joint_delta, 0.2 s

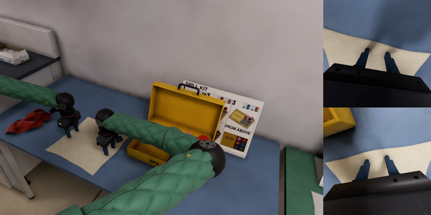R joints 83 30 -102 109 -101 78 -7, 682 -12 773, 0 0 -100, -100 5 0, 44. L joints 89 50 -108 113 -99 72 -29, 694 231 773, 0 0 -100, 100 -5 0, 44. Torso joints 614. Base. Camera 84 -507 1634, 74 29 -61, 40 -91 6

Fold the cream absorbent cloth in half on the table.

R498499499498499498499501 L499499500498501499498501 T499
